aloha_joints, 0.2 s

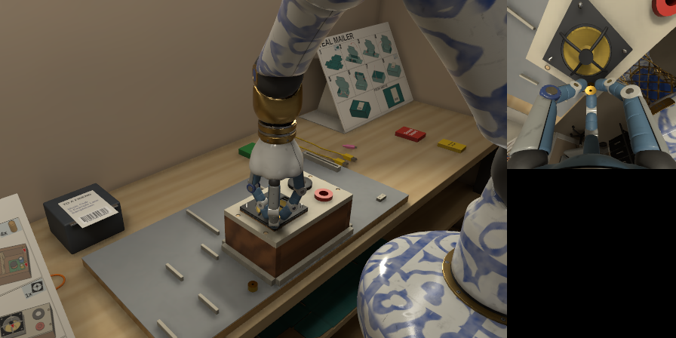R joints -68 38 -66 127 48 48 141, 404 85 140, -1 -1 -100, -99 -17 1, 16, tips 0 -16 148, 14 7 146, -14 8 147. Torso joints 594. Base. Camera -30 545 584, 64 -60 -49, -68 -73 0
[-1.195, 0.658, -1.153, 2.213, 0.846, 0.836, 2.454, 0.11, 0.000, -0.016, 0.148, 0.014, 0.007, 0.146, -0.014, 0.008, 0.147, 0.594, 0.000, 0.000, 0.000]

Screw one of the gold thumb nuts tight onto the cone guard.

[-1.136, 0.594, -1.064, 2.209, 0.754, 0.784, 2.129, 0.14, 0.000, -0.019, 0.147, 0.016, 0.009, 0.146, -0.016, 0.009, 0.147, 0.594, 0.000, 0.000, 0.000]
